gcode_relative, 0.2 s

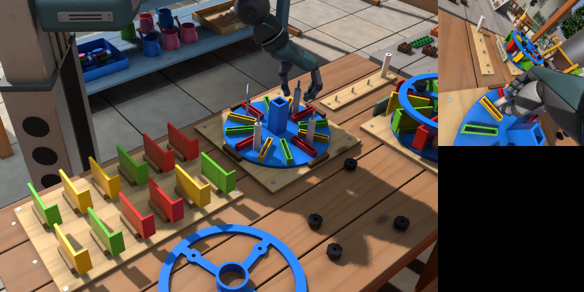R 520 -95 73, 1 0 -100, 97 -24 1, 31, tips 15 24 125, 21 69 125, 4 69 126. Base. Camera 303 -1024 680, 3 77 -64, 100 -3 0

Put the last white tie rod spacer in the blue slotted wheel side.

G91 G1 X0.1 Y-0.1 Z16.9 A0.0 B0.0 C0.0 S30.0
